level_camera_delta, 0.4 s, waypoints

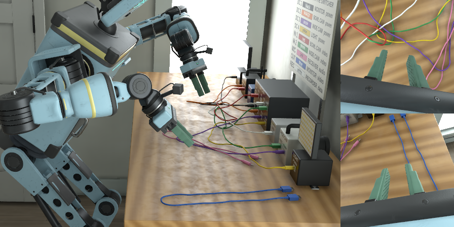R 71 526 1301, 71 71 3, 3 0 -100, 30. L 148 543 1829, 43 86 -26, -52 0 -86, 38. Base. Camera 679, 1 33 94, 100 -4 0

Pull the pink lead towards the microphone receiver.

R500500500 L391538430513544515500 B500500500
